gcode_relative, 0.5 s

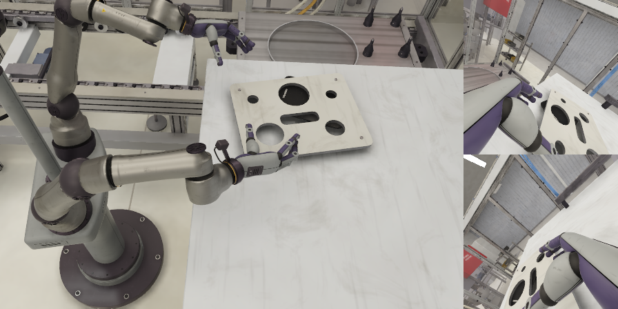R 677 -247 119, 41 89 -17, 90 -43 -6, 106, tips 16 -12 136, 28 115 137, 5 116 138, -18 116 134. L 631 74 127, 48 -75 -45, -83 -56 5, 106, tips 16 13 135, 28 -115 137, 6 -116 138, -18 -116 134. Camera 449 -860 926, 11 57 -81, 99 -16 3

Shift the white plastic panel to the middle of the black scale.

T1 G91 G1 X12.5 Y-4.1 Z-29.3 A-6.4 B-3.3 C2.2 S105.1
T2 G91 G1 X38.8 Y-25.2 Z-23.2 A6.5 B-2.2 C-14.8 S105.6
